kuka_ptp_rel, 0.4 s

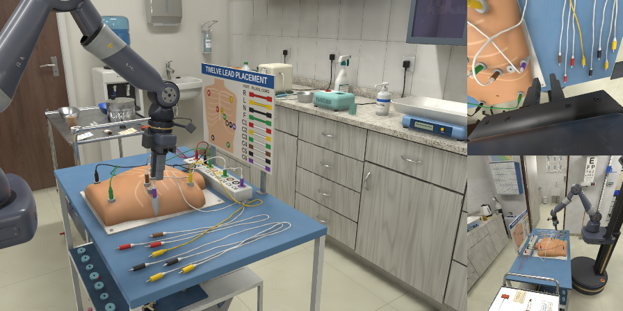R joints 1 45 88 -2 57 -2, 486 -9 160, -16 -2 -99, 4 -100 2, 21. Torso joints 577. Base. Camera 110 -986 563, 51 80 -32, 84 -54 -1

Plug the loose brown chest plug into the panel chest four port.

PTP_REL {A1 3.48, A2 13.19, A3 -15.76, A4 -0.17, A5 18.34, A6 -0.45}
